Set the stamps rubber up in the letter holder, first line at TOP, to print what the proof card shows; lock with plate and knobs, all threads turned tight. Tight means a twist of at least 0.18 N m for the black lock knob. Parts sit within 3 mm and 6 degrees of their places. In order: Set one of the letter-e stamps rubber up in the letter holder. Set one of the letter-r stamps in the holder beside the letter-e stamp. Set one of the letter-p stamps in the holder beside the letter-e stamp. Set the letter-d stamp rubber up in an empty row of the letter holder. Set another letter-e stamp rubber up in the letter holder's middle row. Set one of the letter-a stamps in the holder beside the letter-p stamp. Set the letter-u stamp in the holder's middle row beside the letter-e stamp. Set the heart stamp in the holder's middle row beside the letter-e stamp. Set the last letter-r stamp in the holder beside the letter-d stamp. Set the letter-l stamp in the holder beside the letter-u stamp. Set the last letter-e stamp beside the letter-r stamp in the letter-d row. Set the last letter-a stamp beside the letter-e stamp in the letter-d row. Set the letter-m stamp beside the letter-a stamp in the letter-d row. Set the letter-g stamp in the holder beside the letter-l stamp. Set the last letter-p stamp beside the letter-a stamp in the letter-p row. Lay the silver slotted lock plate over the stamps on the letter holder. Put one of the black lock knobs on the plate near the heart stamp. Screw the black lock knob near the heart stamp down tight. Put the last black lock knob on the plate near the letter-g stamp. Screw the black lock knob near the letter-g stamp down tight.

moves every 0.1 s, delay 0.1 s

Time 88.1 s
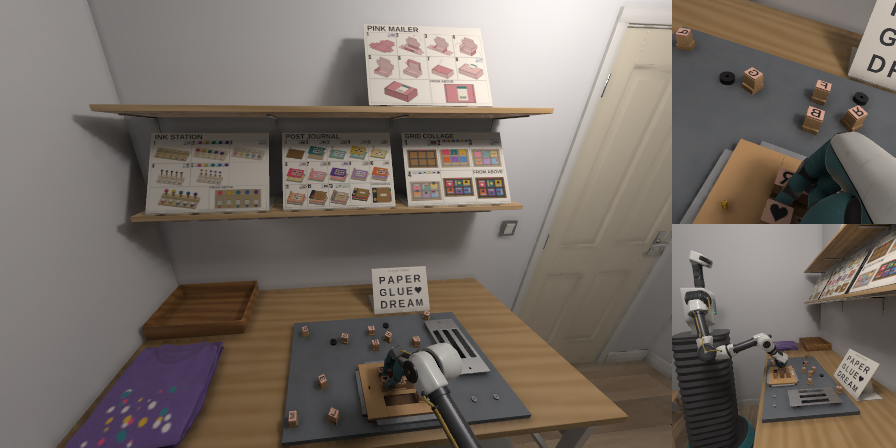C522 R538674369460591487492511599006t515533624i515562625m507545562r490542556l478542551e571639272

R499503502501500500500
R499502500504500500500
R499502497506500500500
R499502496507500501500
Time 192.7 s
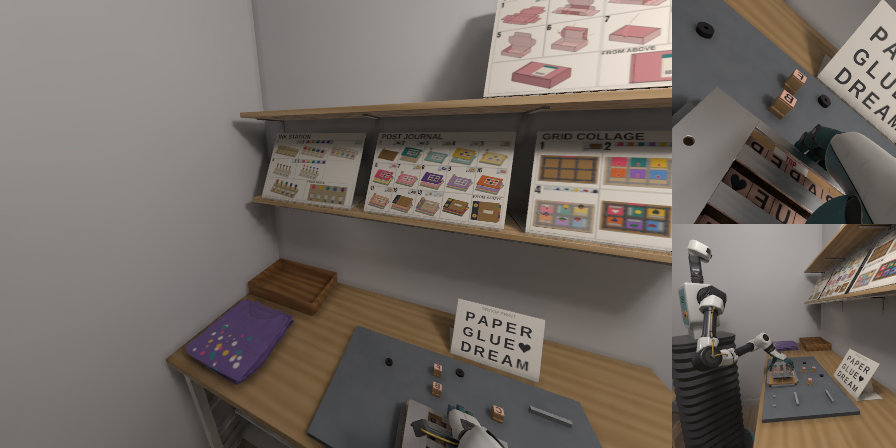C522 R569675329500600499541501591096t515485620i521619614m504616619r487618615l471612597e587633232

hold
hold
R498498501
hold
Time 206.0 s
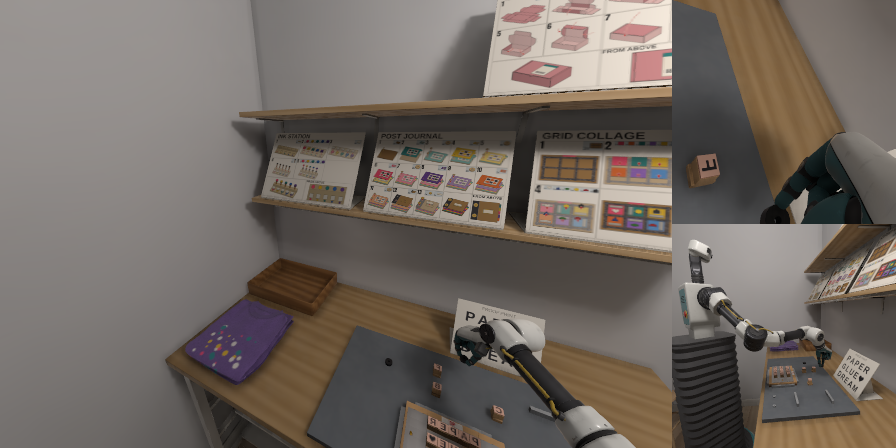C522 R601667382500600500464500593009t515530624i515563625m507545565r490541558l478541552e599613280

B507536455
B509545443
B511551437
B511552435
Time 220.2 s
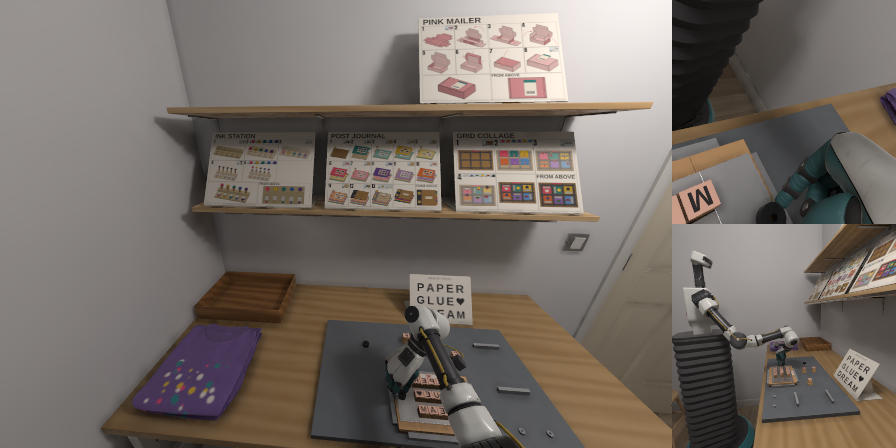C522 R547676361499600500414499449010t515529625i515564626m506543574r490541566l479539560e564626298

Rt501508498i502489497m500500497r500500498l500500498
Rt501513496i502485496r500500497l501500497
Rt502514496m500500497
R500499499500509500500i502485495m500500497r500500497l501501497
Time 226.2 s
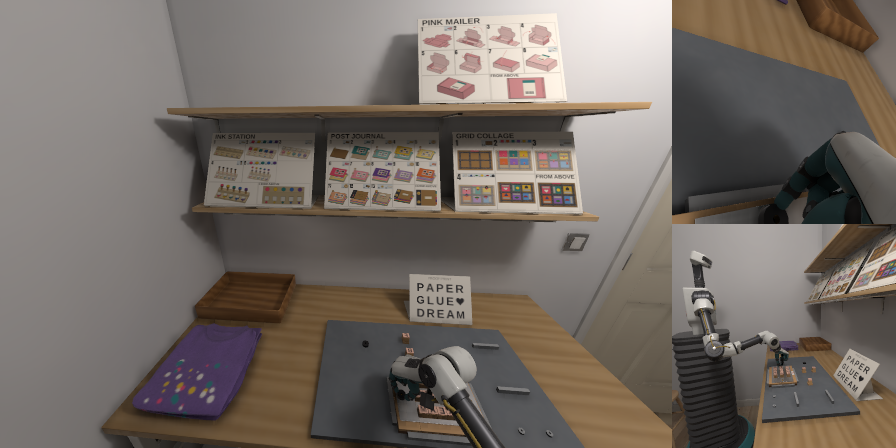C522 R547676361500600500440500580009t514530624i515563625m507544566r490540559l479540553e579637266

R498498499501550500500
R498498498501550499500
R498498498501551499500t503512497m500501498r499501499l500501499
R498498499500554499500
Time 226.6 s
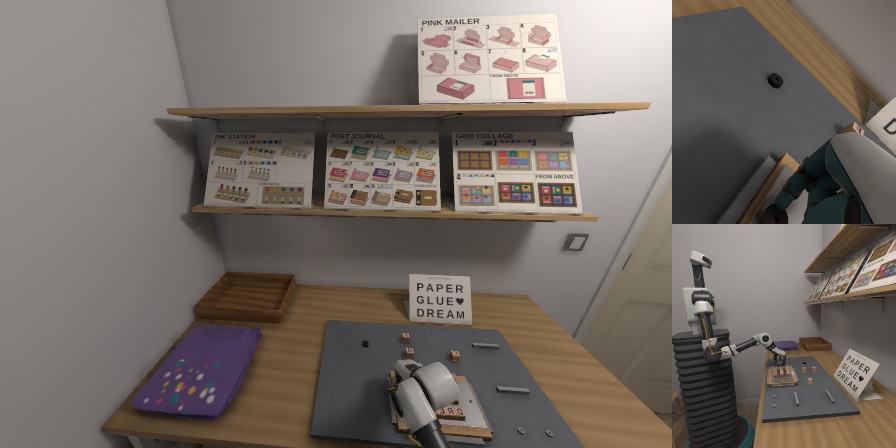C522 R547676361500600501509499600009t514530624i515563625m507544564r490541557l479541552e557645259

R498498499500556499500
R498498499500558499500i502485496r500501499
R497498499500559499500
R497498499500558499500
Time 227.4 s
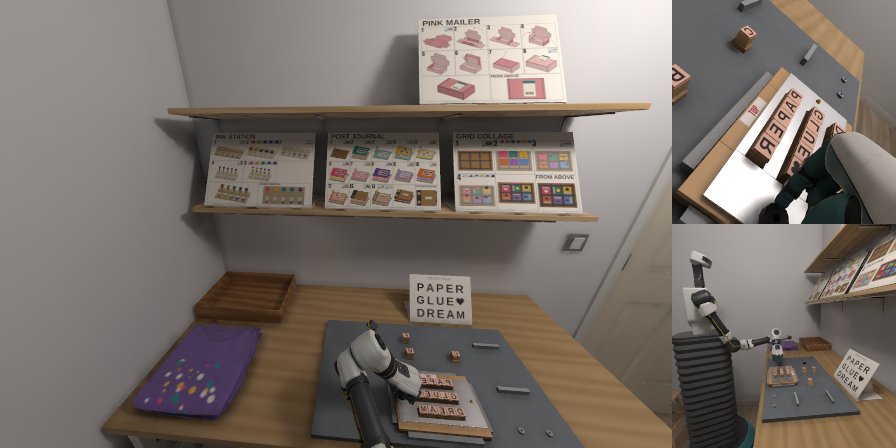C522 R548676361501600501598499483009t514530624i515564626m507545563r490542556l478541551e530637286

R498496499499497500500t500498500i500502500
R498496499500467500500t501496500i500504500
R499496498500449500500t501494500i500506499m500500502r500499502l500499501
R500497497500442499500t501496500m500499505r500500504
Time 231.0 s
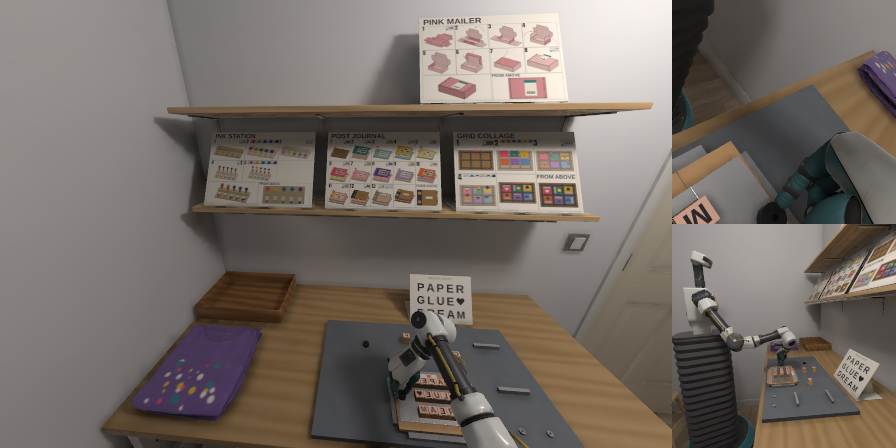C522 R548677362500600500401500489008t514530624i515564625m506543564r490541558l479541552e574630289

R500498497501554501500t503511497r499501499
R499498498501552501500t504511497m500501499r499501499
R498498497501551501500
R498498497501550501500
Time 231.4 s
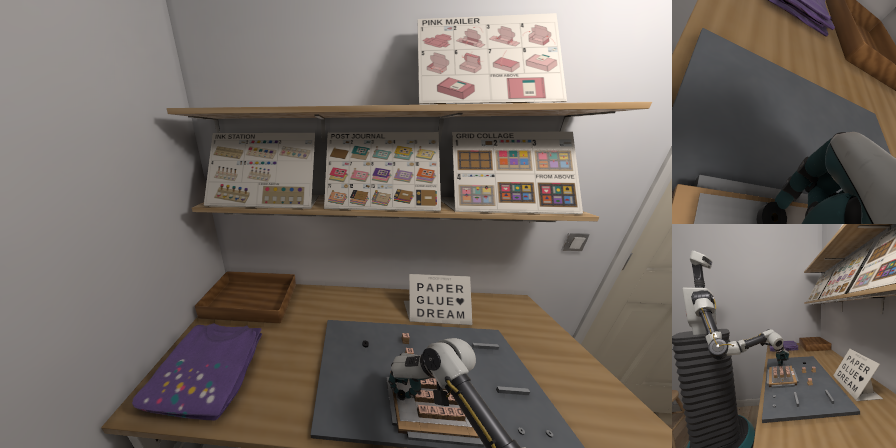C522 R548676362500600500421500562009t513531623i515564625m506545563r490542557l478542551e582634270

R498498498501550500500t504511497r500502499
R498498498500549500500
R497498498501549500500
R497498498501550500500
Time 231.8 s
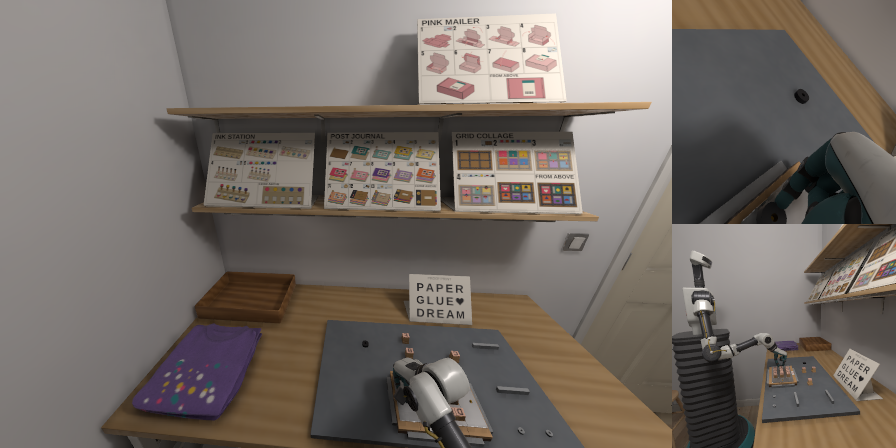C522 R548677362500600500482500598009t513530623i515563625m506545563r490543556l478542551e566643260

R497498499500553500500
R497499499500555499500
R497498499500557499500
R496498500500558499500
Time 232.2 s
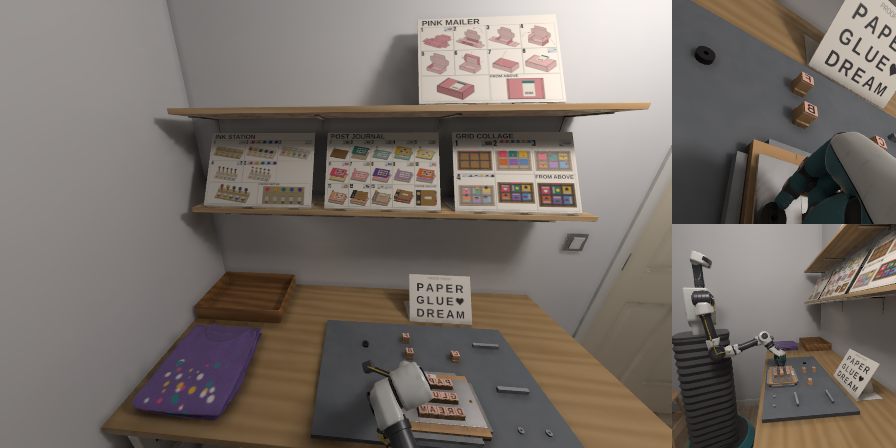C522 R548677361500600500559500581009t514530624i515563625m506545563r490543556l478542551e543646263

R496499500500559499500
R497498501500559499500t505511497
R497498501500559500500
R497498501500555500500t504509498i502489497
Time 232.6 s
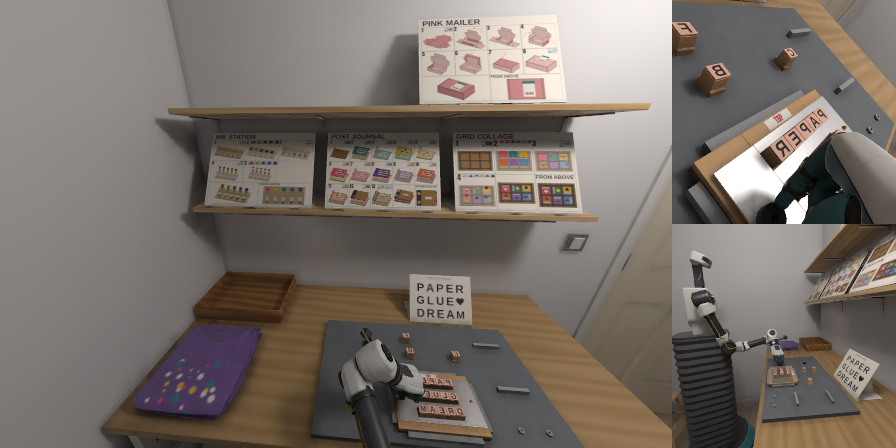C522 R548677361500600500600500507009t514530624i515563625m506545563r490543556l478542551e531640280

R498497501500534499500t501503499i501496499
R499496500500508499500t499499500i500501500
R499495500500478500500t500497500i500503500
R499496500500454501500t501496500i500504500
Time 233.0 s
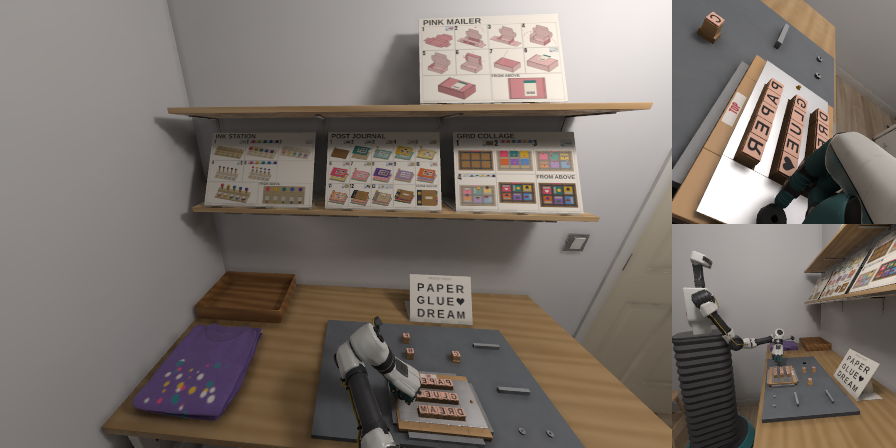C522 R548676361501600500600499491012t513528624i515565625m506545563r490543556l478542551e530638284

R499498497500444500500
R499498497500442500500i500503500m500499503r500498502l500499502
R499498499500442500500t501499500m500500506r500497504l500499503
R500499500501441500500m500500506r500498507l501497504
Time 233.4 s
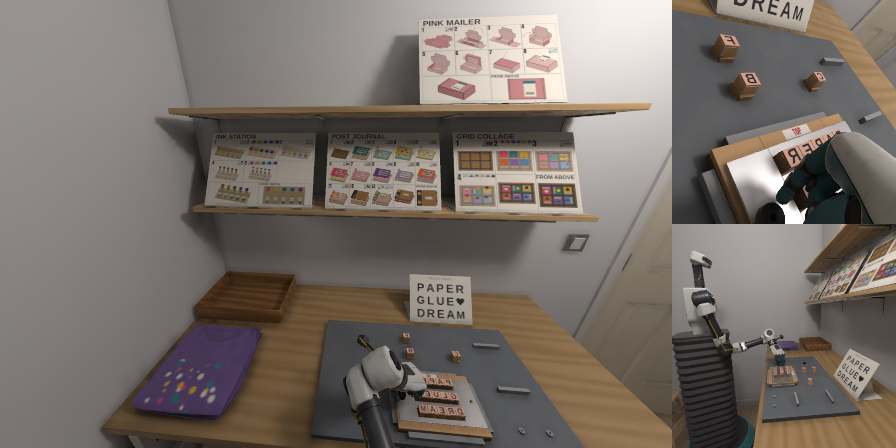C522 R548676362501600500572500569017t514525624i515569625m506544566r490541558l478541552e539645267

R500499499501443500500t501499501m500500503l501498505
R499498499501444500500m500500502r500500503l500499503
R498498500500447501500m500500502r500500502l500500503
R498499500500449501500m500500502r500500502
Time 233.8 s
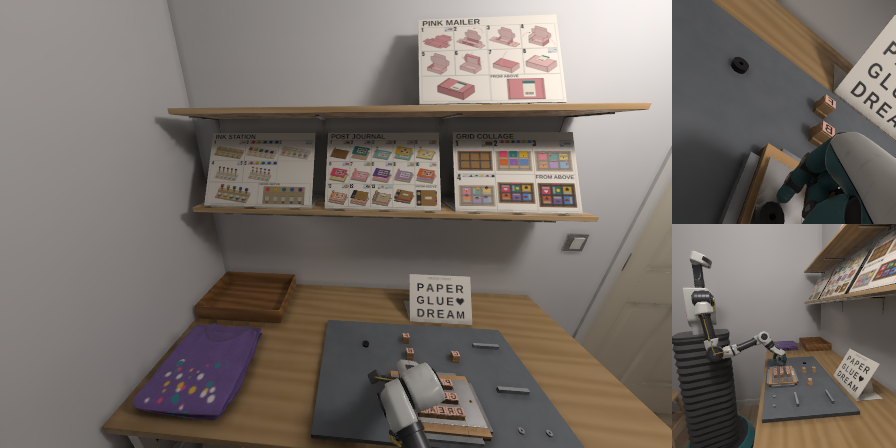C522 R548676362501600501498499600018t515524625i515569625m506544570r490541563l478539557e561644260

R498499500500450501500m500500502r500500502
R499498500500451501500m500500502r500500502l500500502
R499498500499451501500m500500502
R499499500499451501500m500500502
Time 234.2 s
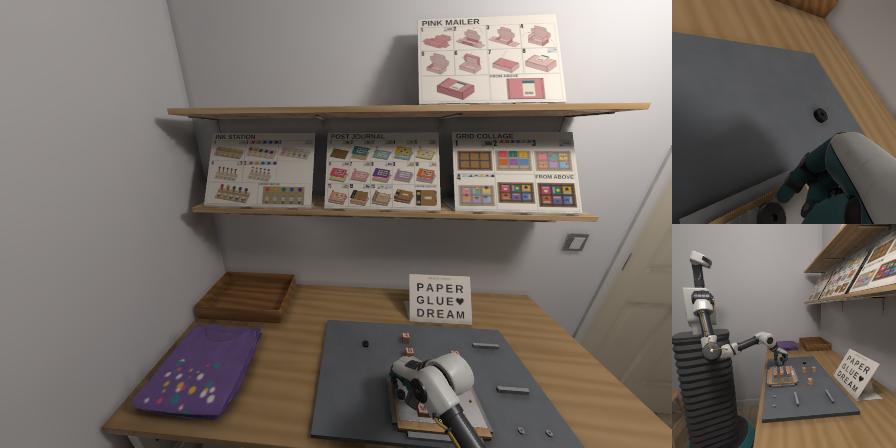C522 R548676362501600501432500573018t515524625i515569625m506544572r490541566l478539559e580636267

R499498500499449501500m500500502
R499498500499448501500
R498499500499447501500t500502500
R498500500499446501500t500506500i499495500
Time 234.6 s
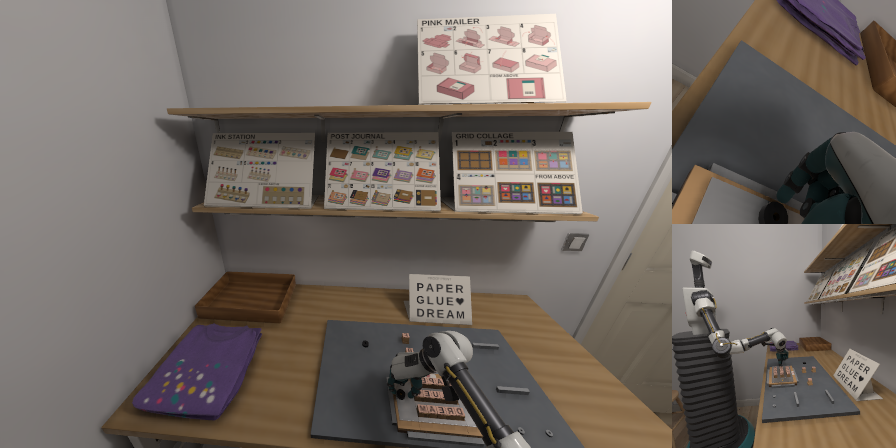C522 R548676362501600501400501505018t515524625i515569625m506544574r490541566l478539560e577630284

R498500500498445501500
R497498499498456501500t500506500i500495500
R497497498499479500500t500505500i501499500
R499498497499494500500t500503499i501496499
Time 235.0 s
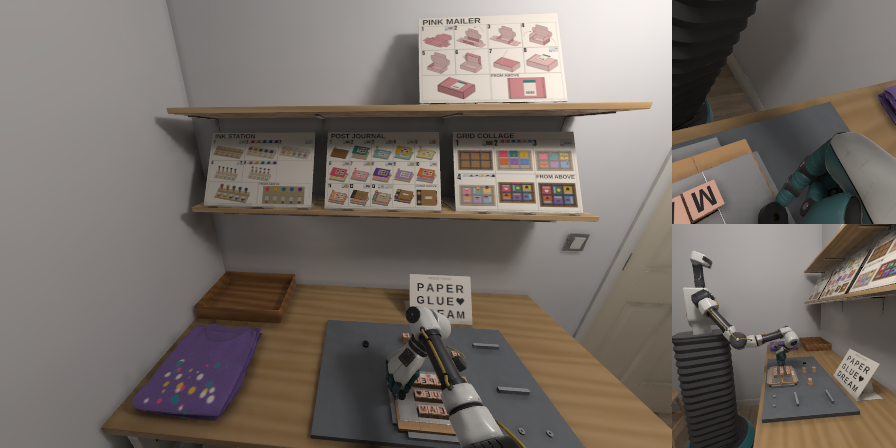C522 R548677362499600500414499449011t515529625i515566626m506544574r490541566l478539560e564626298

R500498497499499500500t500508497i501491497m500500498r500500498l501500498
Rt501514496i502485496m500500497r500500497
R499498499500513499500t502515496m500500497l501501497
R500498499500535499500t502515496i502486496m500500497r500500497
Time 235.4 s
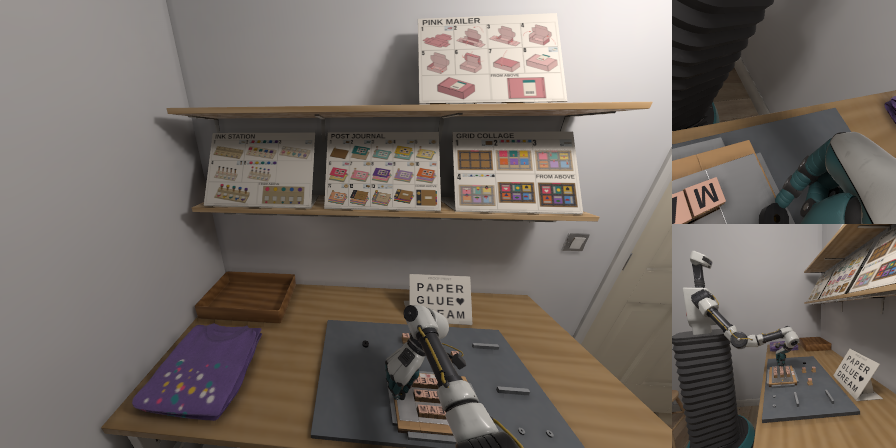C522 R547677362500600500411499455009t515530624i516564625m506544571r490541564l479539558e565627297

R500499498500549500500m500500497r500500497l501500497
R500498498501553501500t503514496m500500497l500500498
R500498498501554501500m500500497r500500497l500500498
R499498499501553500500m500500497l500500498
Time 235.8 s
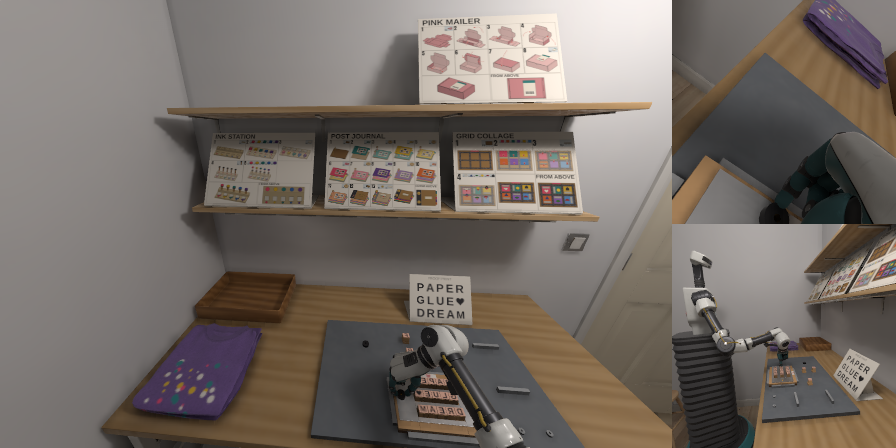C522 R547677362500600500404500528008t513531624i515564625m507544568r490540560l479540555e580631279

R499498499501552500500
R499498499501550500500t505513496m500500497r500501497l500501498
R499499499501549500500
R499498499501549500500
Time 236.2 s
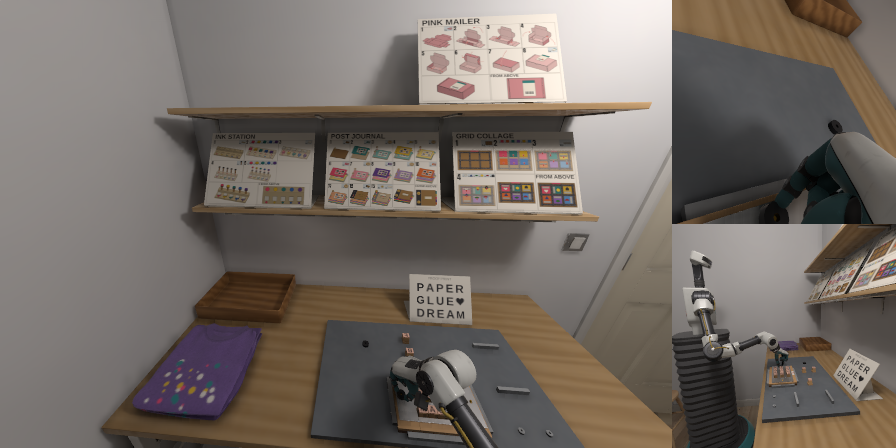C522 R548677362499600500449500586009t515531624i515564625m507544564r490541557l479540552e577638264

R498498499501549500500m500501498r500501499l500501499
R498499499500550499500
R499498499500553499500
R499498499500555499500r499501499
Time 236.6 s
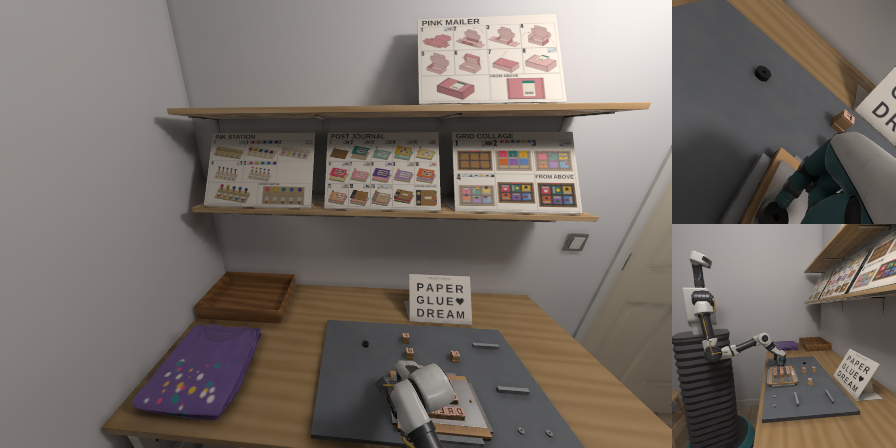C522 R548677362499600501521499598009t516531624i515564625m507545563r490542557l478541551e554646260

R498499499500557499500
R498499500499558499500
R498498500499559499500
R498498500499560499500
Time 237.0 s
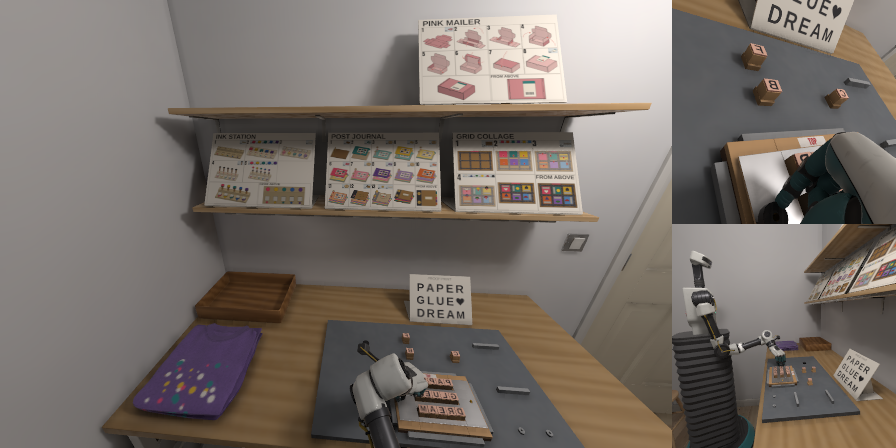C522 R548677362499600501587500549009t516530624i515564625m507545562r490543556l478542551e535644270

R498499500499560499500
R499498500499555499500t502510497i502490497
R499497499499534499500t501504499i500497499
R499496499499509499500t501499500i500501500
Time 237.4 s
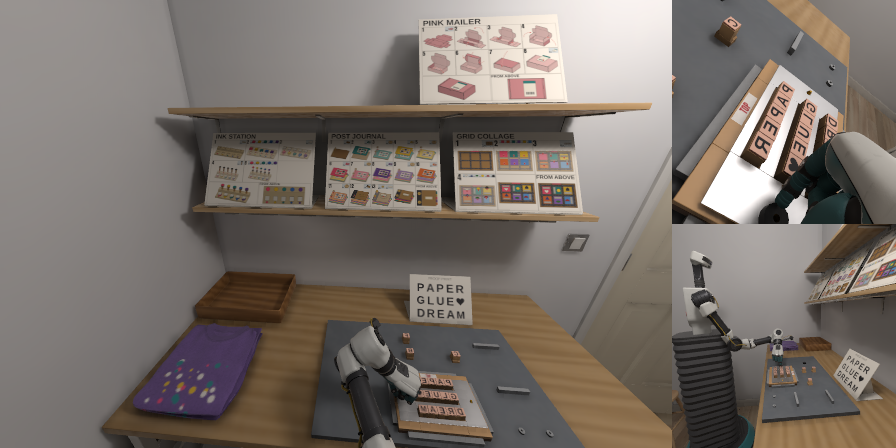C522 R548677361501600500598499478010t515530624i515564625m507545562r490543556l478542551e530636287

R499495499500479500500t501497500i500503500
R499496498500455500500t501496500i500505500
R499497497500445500500
R500498498500444500500t500497500i500502500m500499502r500499502l500500502
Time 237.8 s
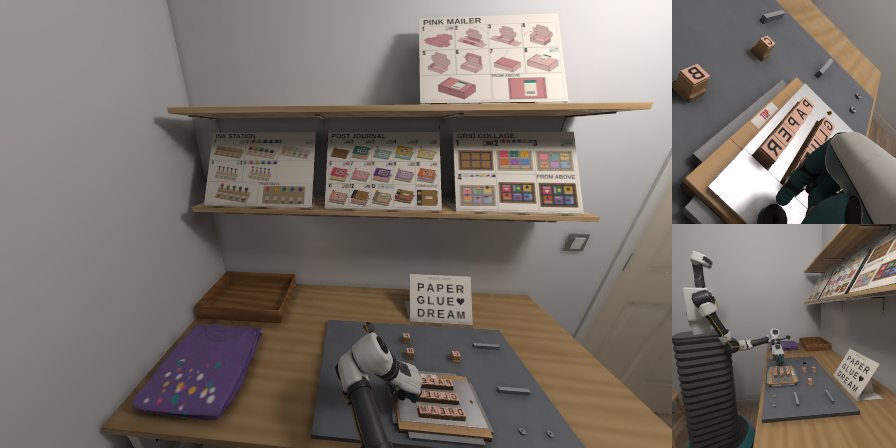C522 R548676361501600500595499531016t515526624i515569625m507545562r490543556l478542551e533642275

R500499499500443500500m500499506r500499504
R500499500500443500500l501498505
R500499500501443500500m500500506r500499506l500499503
R499500500501443500500t500504500i500496500m499500507r500499507l501498506
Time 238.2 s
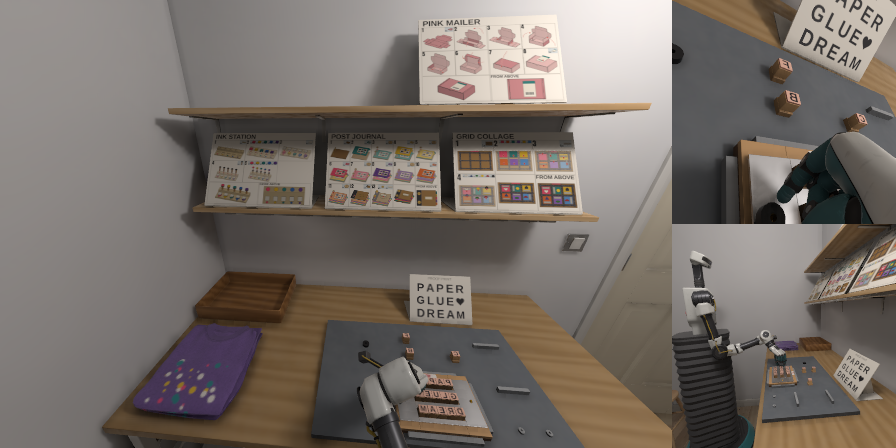C522 R548676362501600500549500587017t515525624i515569625m507544568r490541560l478540555e542646264

R499502500500446501500
R499503500500449501500t500504500i500496500
R498501499500465501500t500504500i500496500m500500501
R498501499500485501500i500501500
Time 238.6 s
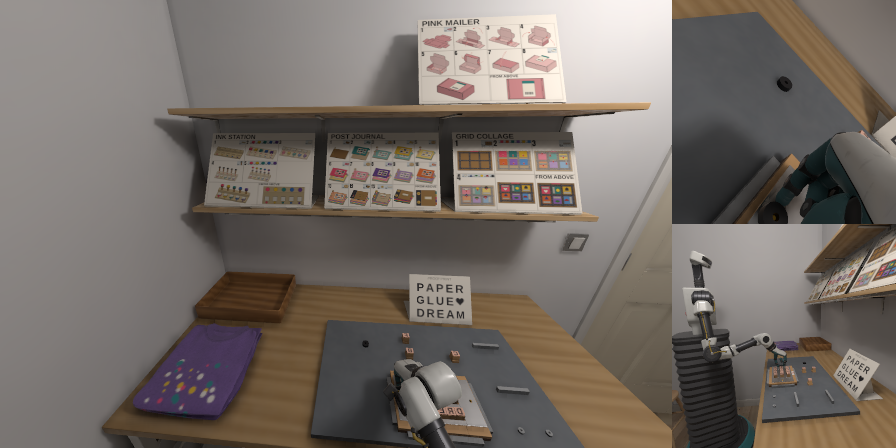C522 R548677362501600501472499596011t516529624i515566625m506544574r490541566l479539560e569642261

Rt499503500
Ri500496499
Rt500507498i501489498m500500498r500500498l500500498
R500501500500509500500t502515495i502482495m500500497r500500497l501500497
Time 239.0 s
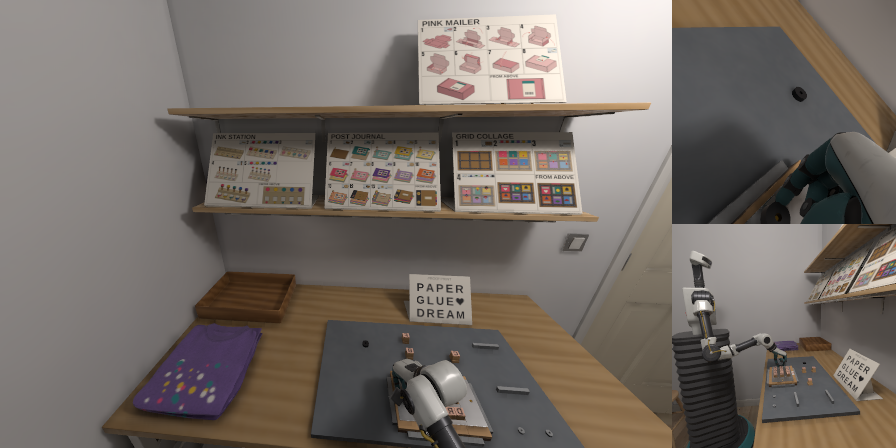C522 R548677362500600501469499595009t515530624i515565625m506543574r490541566l479539559e570642261

R500501500500522500500t503524491i504475491m500500497
R500500499500530500500m500500497r500500497l501501497
R499500499500533500500t503524491i504475490m500500497r500500497
R499500500500533500500m500500497l500500498
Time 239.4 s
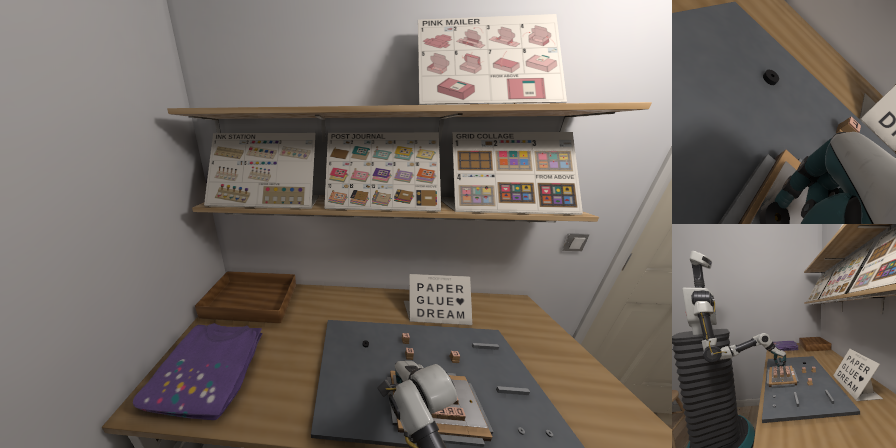C522 R548677362500600501507499600007t515532624i515564625m506544570r490540562l479540556e558645259

R500500500499532500500m500500497r500500497l500500498
R500500499499532499500
R500500499500532499500m500500497r500501497l500501498
R499500499500532499500
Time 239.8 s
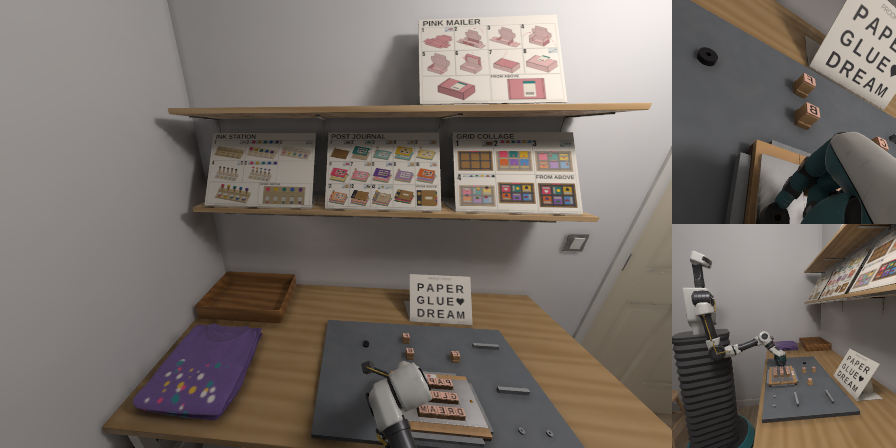C522 R548677362500600501552499586007t515531624i515563625m506544566r490541559l479540553e545646262

R499500499499532500500i504476491m500500497r500501498l500501498
R500500499499532500500
R500500499499532499500
R499500499500532499500m500501499r500501499l500501499
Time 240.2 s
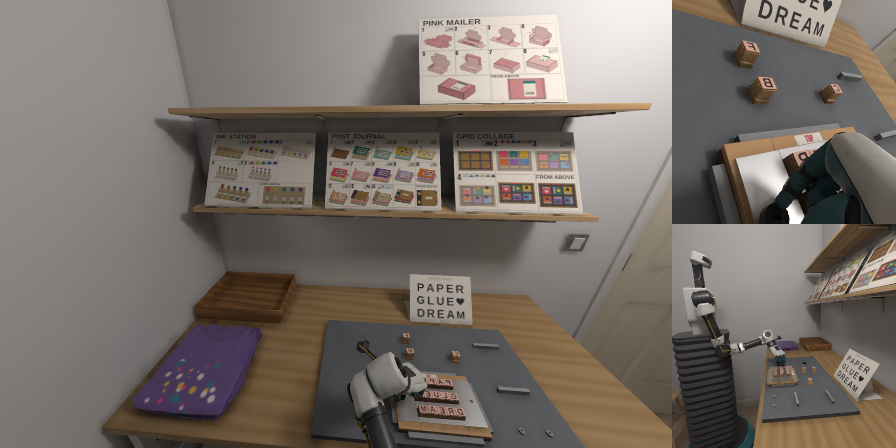C522 R548677362501600501585499552007t515531624i515563625m506544564r490541557l478541551e535644269

R499500499500532500500
R499500499499531500500
R500500499499531500500
R500500498499532500500
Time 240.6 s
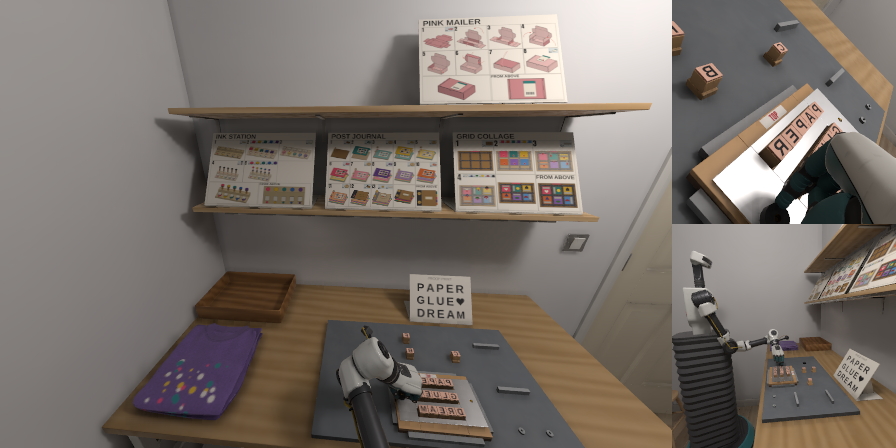C522 R548677362502600501600498508008t515531624i515563625m506545563r490542557l478542551e531640280

R499500498500532501500
R499500498500523501500
hold
hold
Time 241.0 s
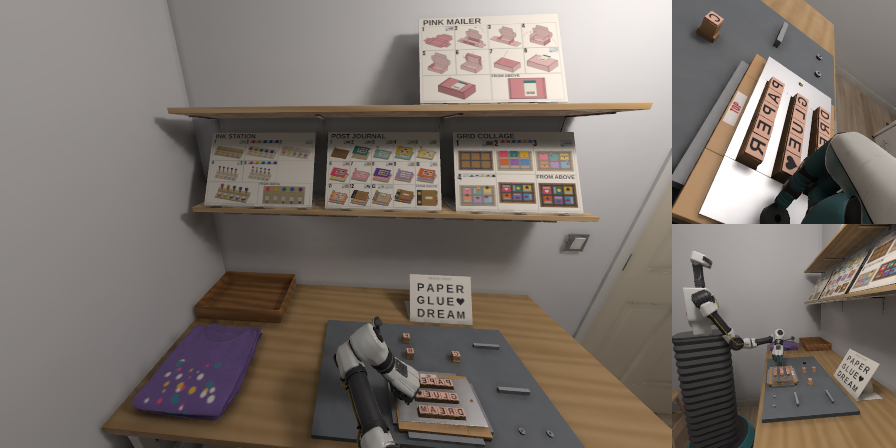C522 R548677361502600501597499476008t514531624i515563625m506545563r490542557l478542551e530636287

R499500498499498500500t503522492i504479492r500501499
R499499499499496500500t501510497i502490497
R499498499500496501500t500499500i500501500r500499500
R500496499500497501500t499497500i499503500r500499501
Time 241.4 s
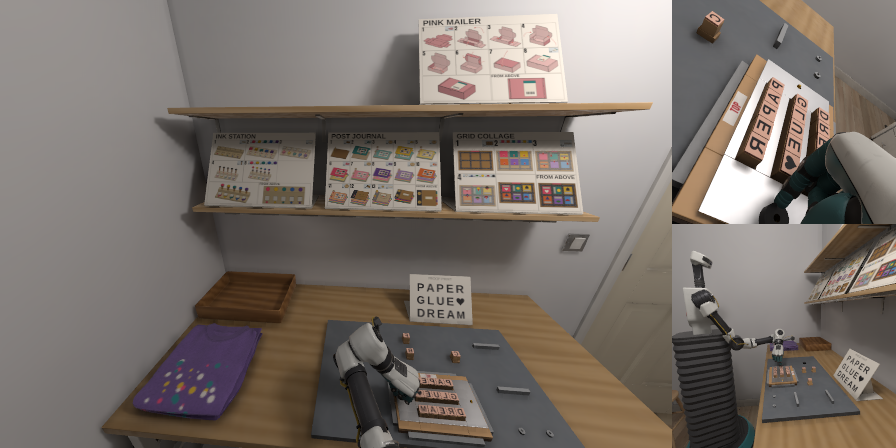C522 R548677361502600500598498479009t515530624i516564625m506545563r490543556l478542551e530636287

R500495499t499496500i499504500
R499493499500498500500t500494500i500505500m500500502r500500503l500499501
R499488499m500499507r500499504l501498505
R500484499m500499509r500499503l500499504
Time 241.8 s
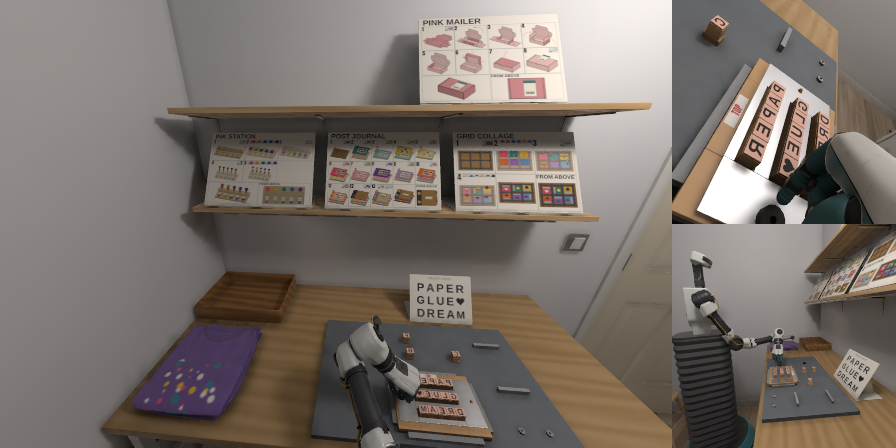C522 R548674361501600499598499482018t515524624i515569625m506544565r490542559l478541552e530636287

R506482503501497500500t500499500r500499506l501498504
R515484507500492500500m500500505l501499505
R530490516500483500500m500500502r500500504l501499504
R540496525500473500500m500500502r500500502l500500502
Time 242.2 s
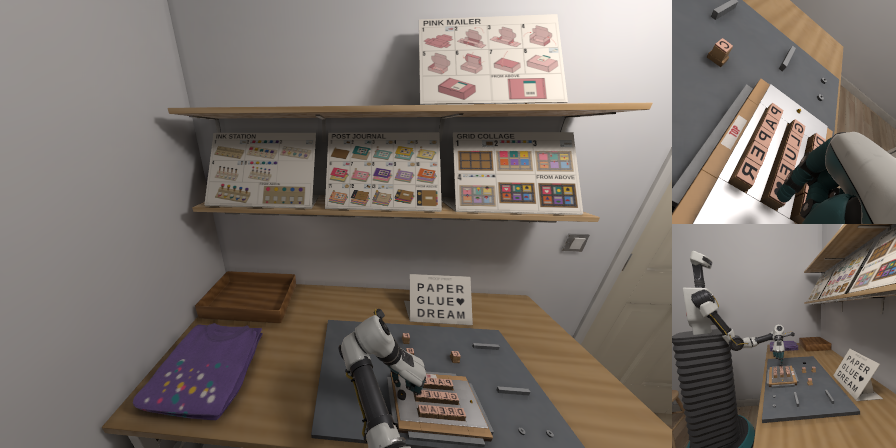C522 R555669365501600500600499495019t515523624i515570625m506543573r490540565l479539558e536637288

R535498530500465500500l500500501
R521498533500460500500
R505498533501458500500
R494498532501458500500
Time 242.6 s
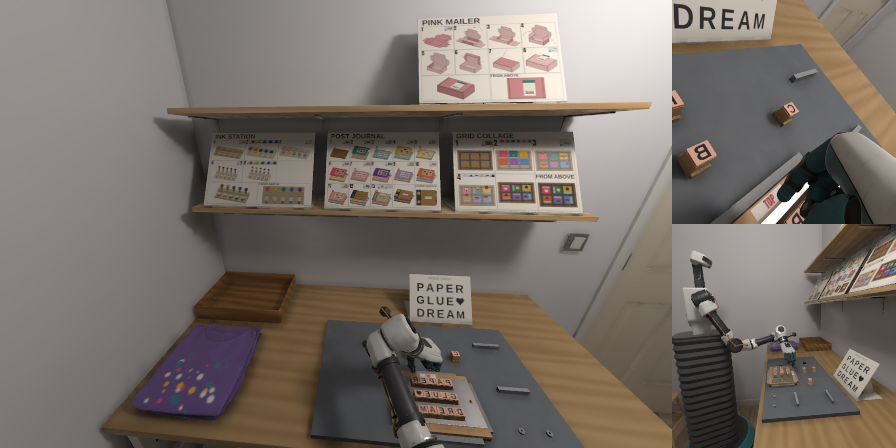C522 R564669380501600499587500549019t515523624i515570625m506543574r490540566l479539559e547637288

R488498531501458500500
R485498532501458501500
R482498532501458501500
R476498532501458500500
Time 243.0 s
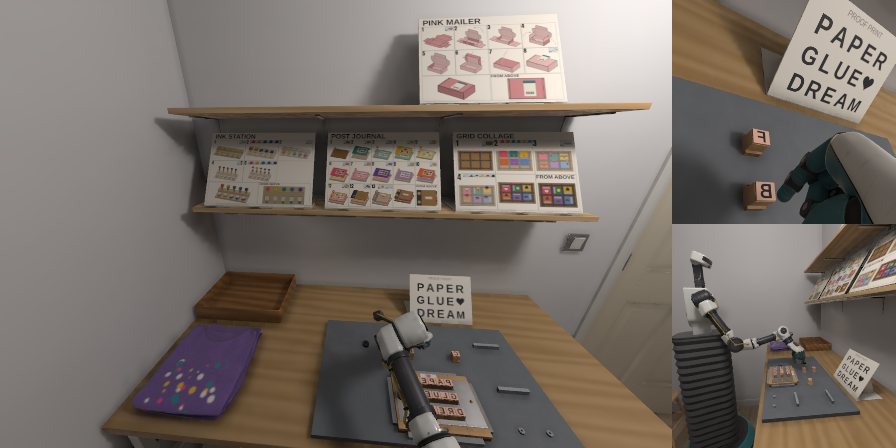C522 R559669394500600499542500591019t515523624i515570625m506543574r490540566l479539559e551634292

R463498530501458500500
R450499527500459501500
R439500523500464501500
R438503517501472501500
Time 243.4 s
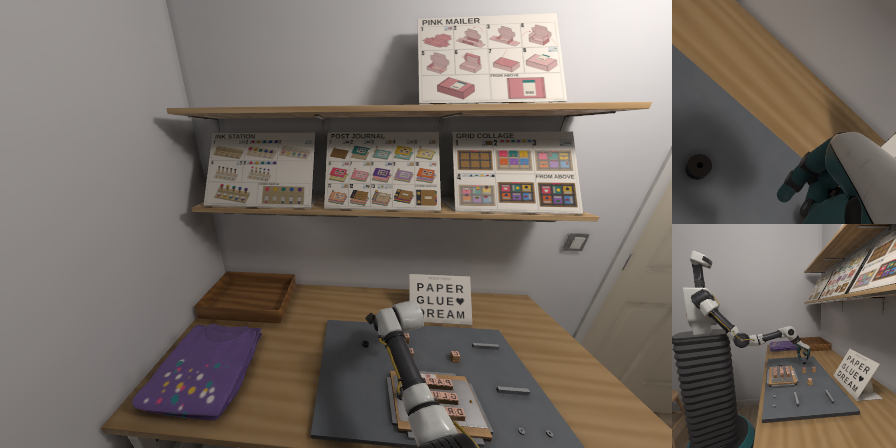C522 R540669405501600499485501599019t515523624i515570625m506543574r490540566l479539559e544627302

R454510509501482501500
R477516502501492500500
R492517499501497500500
R498511499
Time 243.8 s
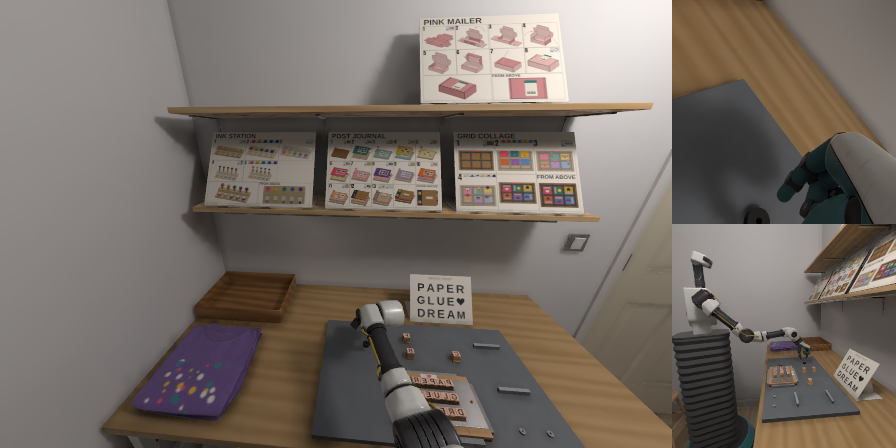C522 R528676408501600500468500595019t515523624i515570625m506543574r490540566l479539559e538623306

R499504499
hold
hold
hold
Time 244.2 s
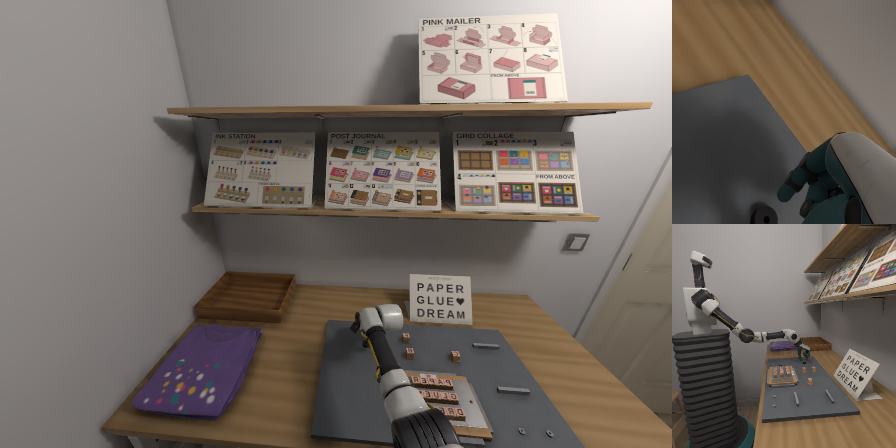C522 R527677408500600500468500595019t515523624i515570625m506543574r490540566l479539559e538623306

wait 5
R499499499
R499501500
R499503501
R499504501
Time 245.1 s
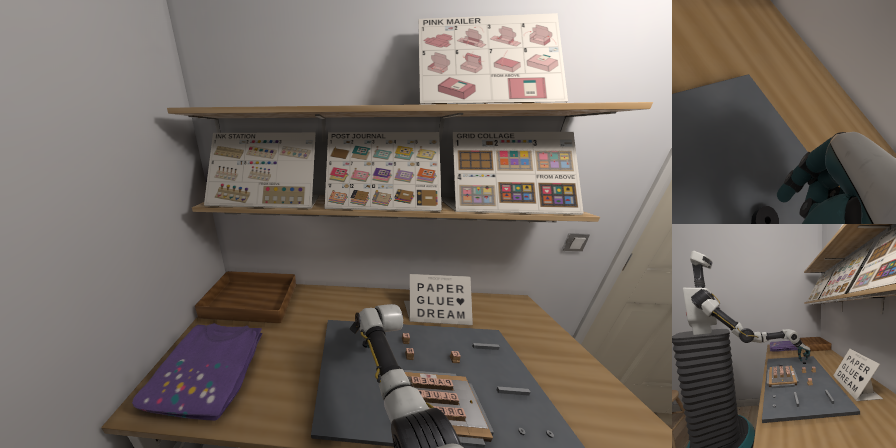C522 R527678408500600500468500595019t515523624i515570625m506543574r490540566l479539559e537622307

R499503501
R499503501
R499503500
R499503499
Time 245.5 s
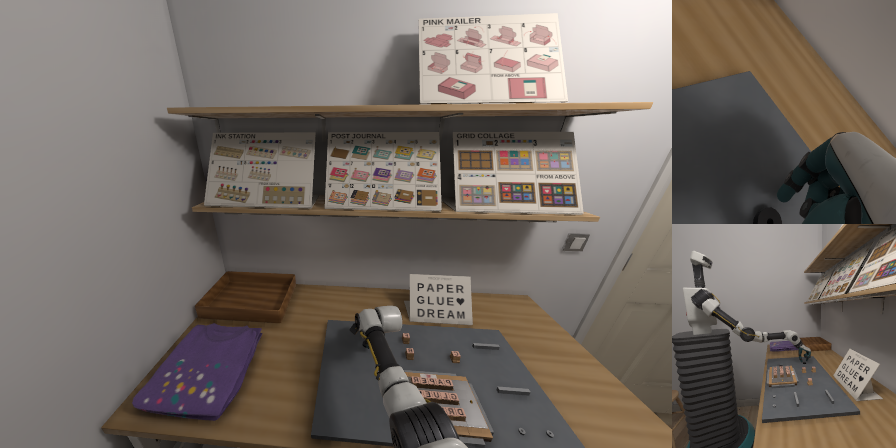C522 R527681409500600500468500595019t515523624i515570625m506543574r490540566l479539559e537621308

R500504499
R500504499
R500504499500500500500
R499503498
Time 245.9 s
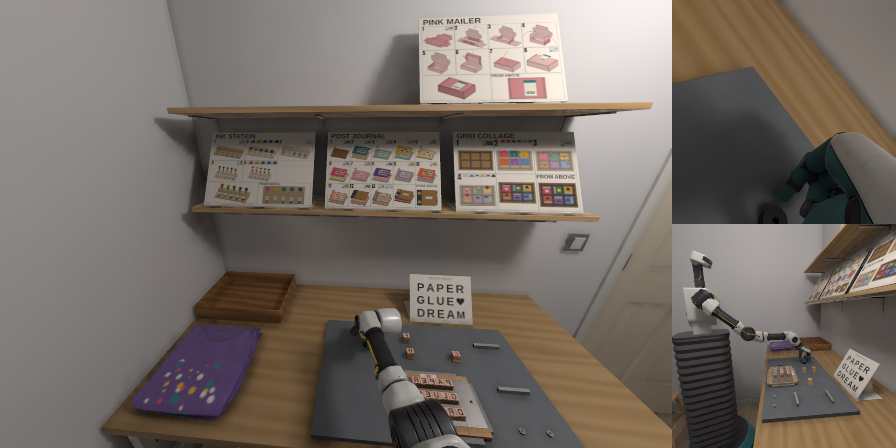C522 R527683410500600500468500595019t515523624i515570625m506543574r490540566l479539559e537620309

R499498498
hold
hold
hold
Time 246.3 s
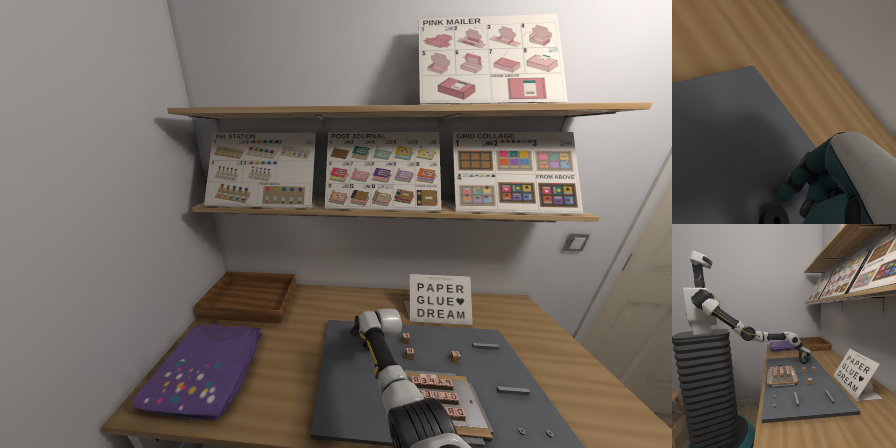C522 R527683410500600500468500595019t515523624i515570625m506543574r490540566l479539559e536620309

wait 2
Rt500504500i499496500
Ri500496500
Rt500504500i500495500
Rt500504500i500494500
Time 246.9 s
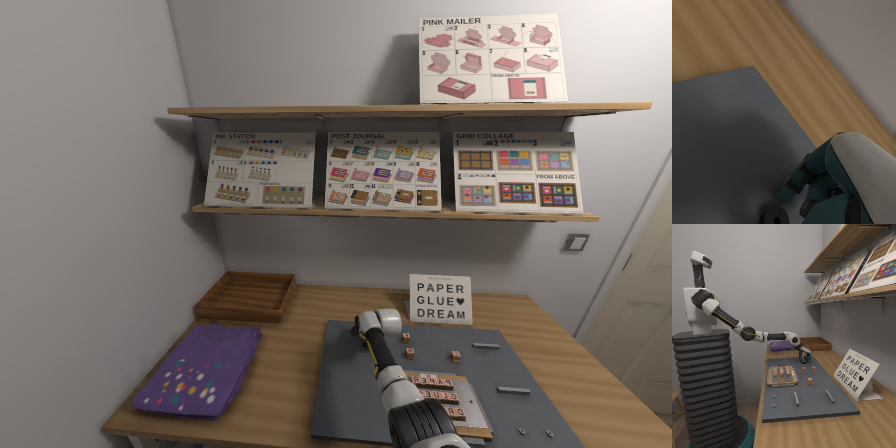C522 R527683410500600500468500595014t515526624i515568625m507543574r490540566l479539559e536620309

hold
Rt500504500i501494500
Rt500500499i501497499
Rt500504499i501493498m500500499r500500499l500500499
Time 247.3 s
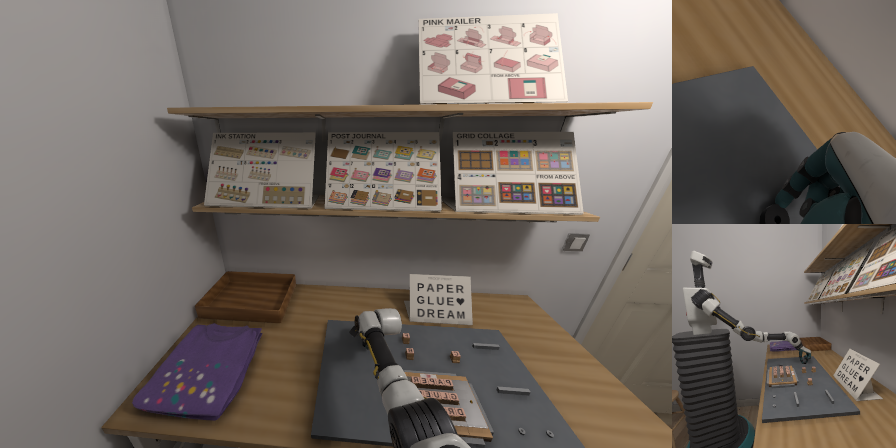C522 R527683410500600500468500595010t515529624i515565626m507543574r490540566l479539559e537620309

Rt501506498i501492497m500500497r500500497l501500497
hold
Rt501507499m500500497r500500497
Ri501494499m500500497r500500497l500500497
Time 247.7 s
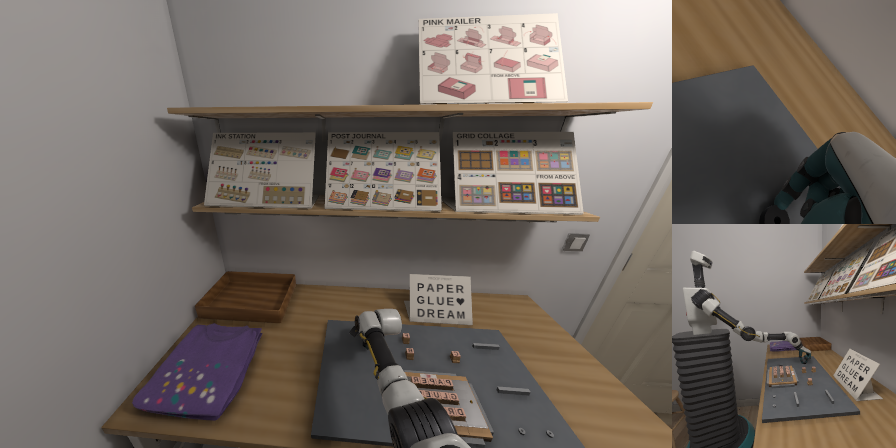C522 R527683410500600500468500595010t515529624i515563625m507543571r490540563l479539557e537620309

R499496498m500500497
R499494498m500500497r500500497
R500487499m500500497l500501498
R500478499
